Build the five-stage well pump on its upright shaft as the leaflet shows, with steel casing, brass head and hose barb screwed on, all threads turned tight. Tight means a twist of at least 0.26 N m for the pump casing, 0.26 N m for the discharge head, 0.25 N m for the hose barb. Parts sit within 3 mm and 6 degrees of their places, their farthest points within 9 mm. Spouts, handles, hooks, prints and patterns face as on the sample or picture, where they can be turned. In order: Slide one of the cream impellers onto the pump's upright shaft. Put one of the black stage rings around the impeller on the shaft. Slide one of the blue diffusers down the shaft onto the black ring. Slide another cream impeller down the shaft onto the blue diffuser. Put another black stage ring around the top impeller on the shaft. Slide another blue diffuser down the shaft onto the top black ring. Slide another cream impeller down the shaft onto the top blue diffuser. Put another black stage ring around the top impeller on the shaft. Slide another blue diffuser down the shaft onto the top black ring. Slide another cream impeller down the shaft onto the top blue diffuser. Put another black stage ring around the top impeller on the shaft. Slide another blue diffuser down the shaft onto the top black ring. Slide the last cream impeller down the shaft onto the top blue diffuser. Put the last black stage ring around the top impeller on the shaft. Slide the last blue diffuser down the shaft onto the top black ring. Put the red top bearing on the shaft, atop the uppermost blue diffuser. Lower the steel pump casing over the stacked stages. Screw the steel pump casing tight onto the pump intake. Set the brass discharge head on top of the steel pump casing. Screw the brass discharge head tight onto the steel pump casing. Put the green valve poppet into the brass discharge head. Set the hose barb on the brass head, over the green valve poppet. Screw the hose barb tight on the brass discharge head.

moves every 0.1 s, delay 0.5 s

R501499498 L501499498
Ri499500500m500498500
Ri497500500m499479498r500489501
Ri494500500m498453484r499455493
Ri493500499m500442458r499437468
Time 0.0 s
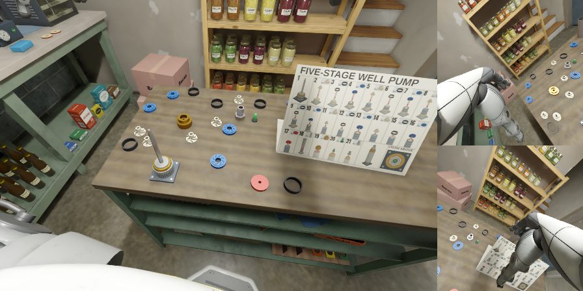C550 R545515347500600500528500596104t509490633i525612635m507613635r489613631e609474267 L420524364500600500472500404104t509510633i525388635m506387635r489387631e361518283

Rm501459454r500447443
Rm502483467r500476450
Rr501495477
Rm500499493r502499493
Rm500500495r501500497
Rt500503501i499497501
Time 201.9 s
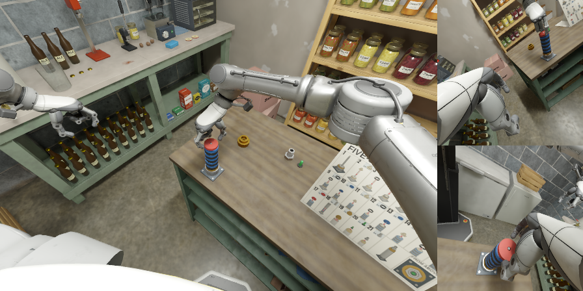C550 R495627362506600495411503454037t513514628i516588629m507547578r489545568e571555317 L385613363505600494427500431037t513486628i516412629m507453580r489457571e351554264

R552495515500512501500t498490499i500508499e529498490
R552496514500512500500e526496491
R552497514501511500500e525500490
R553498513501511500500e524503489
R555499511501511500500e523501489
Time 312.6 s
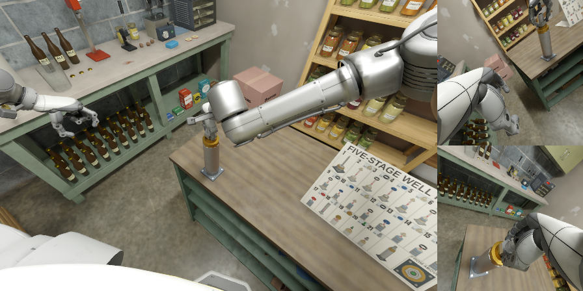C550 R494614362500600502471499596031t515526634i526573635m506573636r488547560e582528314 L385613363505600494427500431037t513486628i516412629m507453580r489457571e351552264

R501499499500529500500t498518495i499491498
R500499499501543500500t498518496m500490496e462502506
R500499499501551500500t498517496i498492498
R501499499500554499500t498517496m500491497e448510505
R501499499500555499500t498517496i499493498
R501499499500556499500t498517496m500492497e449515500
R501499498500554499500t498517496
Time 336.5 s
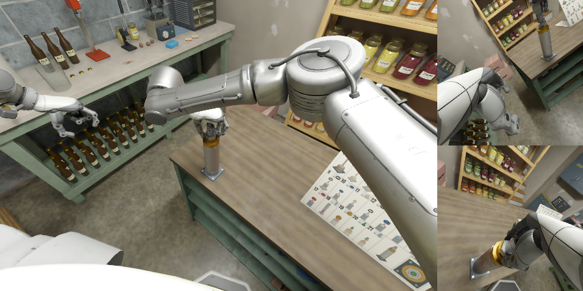C550 R495615362502600499599499514034t514524634i526573636m507575636r489543564e543540316 L386613363505600494427500431037t513486628i516412629m507453580r489457571e351552264

R500499499501501500500t500498500i500506500r500500505
R501499499501497500500t500501500i501500500
R501499499500486501500r500500502e505493501
R501498499500472501500t500501500i500499500r500500501
R501498498500458500500r500500501
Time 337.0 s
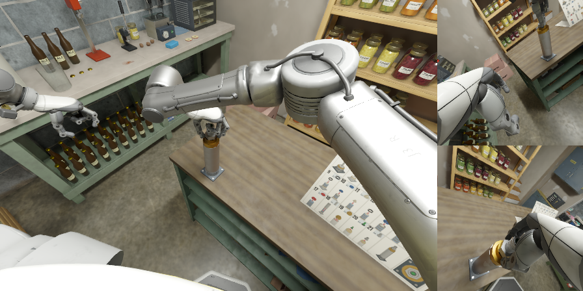C550 R495615362502600499599498511043t514520634i525578636m507579636r489543565e541541316 L386613363505600495427500431037t513486628i516412629m507453580r489457571e351552264

R501499498500448500500
R502499498500445501500e541483501
R502499498500445501500
R501499498500445501500
R500500498500445501500e548495495
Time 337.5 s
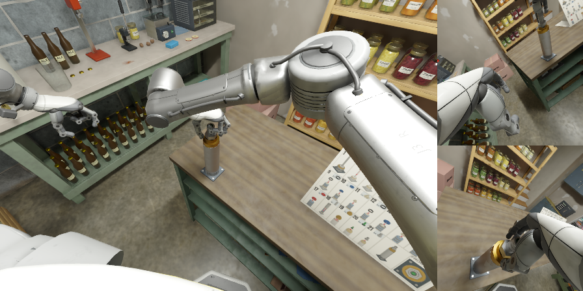C550 R495615362502600500595498531049t513518634i526583635m507583635r489543571e545537316 L386613363505600494427500431037t513486628i516412629m507453580r489457571e351552264

R501500498500445501500
R501499498500445501500e540497492
R502499499499444501500
R502498499499449502500t500502500i500498500m500498500e512481493
R501498499500459502500t501505500i500495500m500495500
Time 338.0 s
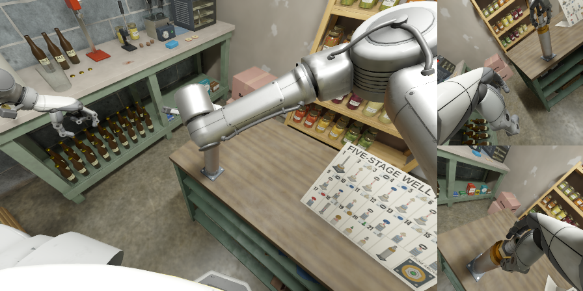C550 R494615362502600501525498597049t513519634i526583635m507583635r489543571e568530317 L385613363505600495427500431037t513486628i516412629m507453580r489457571e351552264

R501497500500472502500
Rt501504500i500496500m500495500
R501498500500499501500t501503500i500496500m500496500
Rt501503500i500496500m500496500
R502499499500502500500t500499500i500496500m500496500
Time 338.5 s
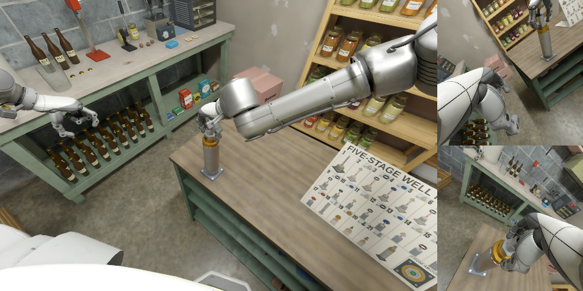C550 R494616361501600501432500573048t513519634i525583635m507583635r489543571e584524313 L385613363505600495427500431037t513486628i516412629m507453580r489457571e350552264

Ri500496500m500495500
R500500498500501500500t500504500i500499500m500498500
Rt501511498i499496499m500496498r500501498
Rt501517496i499494498m500494497r500500497
R501500498500506500500t502522494i499491497m499490496r500500497
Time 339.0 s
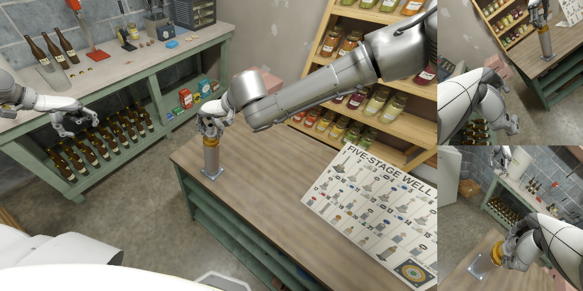C550 R494615362499600502416498555036t514524634i525576635m507576635r489543571e582518312 L385613363505600495427500431037t513486628i516412629m507453580r489457571e351552264

R500499498500521500500t502528491i498486496m499485494r500500497
R501499498500537500500t502529491r500500497e507530505
R501499499500548500500t502529491i498485496m500485495r500500497
R500499499501553500500t502529491r500500497e474514509
R500499499501555499500t502529491r500501497
